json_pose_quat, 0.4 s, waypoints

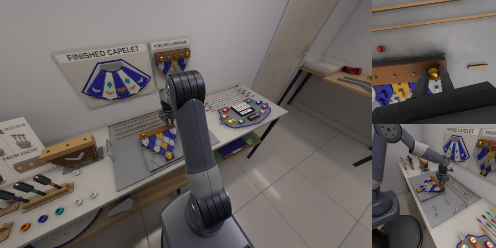R 563 -67 84, 0 1 -100, 17 -99 -1, 25. Base. Camera 12 115 675, 61 -33 -72, -48 -88 0
{"arm": {"position": [0.563, -0.067, 0.084], "rotation": [0.004, -0.996, -0.086, -0.001], "gripper": 0.025}, "base": [0.000, 0.000, 0.000]}

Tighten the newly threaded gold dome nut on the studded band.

{"arm": {"position": [0.562, -0.067, 0.085], "rotation": [0.004, -0.993, -0.116, 0.000], "gripper": 0.040}}
